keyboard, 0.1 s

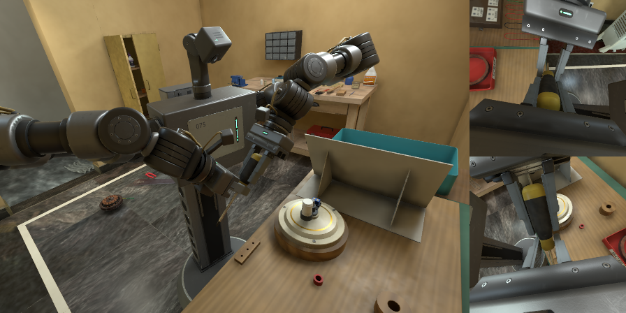R -10 330 447, 58 71 41, 57 0 -82, 25. L 11 307 462, -56 74 -38, -56 -1 83, 29. Base. Camera 634, -3 48 88, 100 7 0

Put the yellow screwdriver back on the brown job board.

R> x25 L> x29
